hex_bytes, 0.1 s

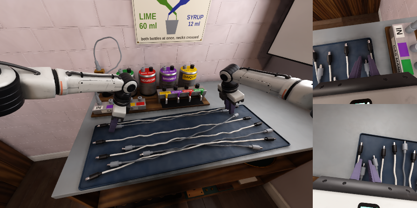R 420 450 480, 41 91 8, 19 0 -98, 23. L -217 450 356, -41 91 -8, -19 0 98, 23. Base. Camera 470, 0 65 76, 100 0 0

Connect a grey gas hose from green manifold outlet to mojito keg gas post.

7EC7F07F7800800800D287E78097F3800800800D24800800800
